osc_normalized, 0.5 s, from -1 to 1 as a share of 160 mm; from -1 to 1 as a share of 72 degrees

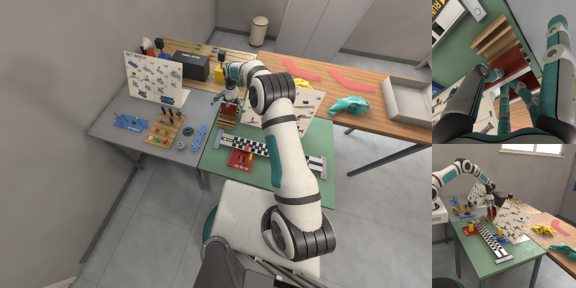R 680 325 160, 7 0 -100, 100 -1 7, 10, tips 0 -13 145, 99 -32 140, 7 11 145, -6 11 145, -97 -32 141. Base. Camera 5 208 925, 44 13 -89, 29 -96 0

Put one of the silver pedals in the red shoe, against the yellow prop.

[-0.009, 0.002, 0.105, 0.000, 0.000, 0.000, 1.00, 0.000, 0.000, 0.000, 0.000, 0.000, 0.000, 0.007, 0.000, 0.000, -0.006, -0.001, -0.005, 0.027, 0.007, 0.014, 0.000, 0.000, 0.000]
